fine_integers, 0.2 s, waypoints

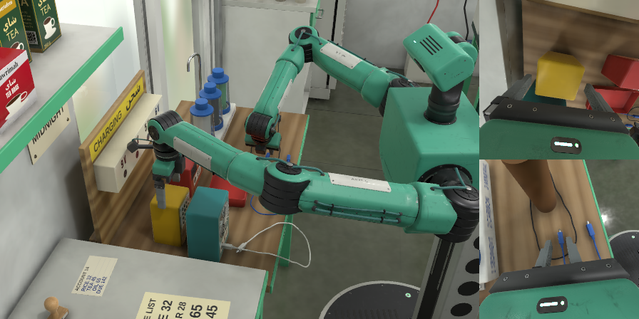R 466 -358 46, -15 -55 -82, -96 28 -1, 29. L 756 3 164, 3 0 -100, -24 -97 0, 110. Base. Camera 586 1211 1148, -2 -81 -59, -100 2 1
46620,-35810,4568,15686,-20965,4976,2928,75579,264,16434,-31164,3853,-444,11000,0,0,0

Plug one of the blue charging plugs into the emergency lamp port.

46622,-35706,4581,15717,-20949,4977,2928,75631,357,14022,-31235,3486,-362,11000,76,61,0
